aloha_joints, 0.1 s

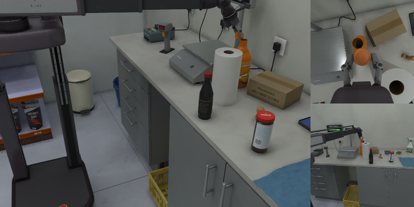R joints -72 233 249 9 -58 164, 359 1020 303, 4 55 -84, 100 -8 0, 41. Torso joints 925. Camera 1602 94 781, -80 31 -51, 36 93 0
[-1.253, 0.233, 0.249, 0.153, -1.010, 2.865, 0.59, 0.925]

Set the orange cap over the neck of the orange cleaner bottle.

[-1.262, 0.240, 0.256, 0.147, -1.009, 2.876, 0.50, 0.925]
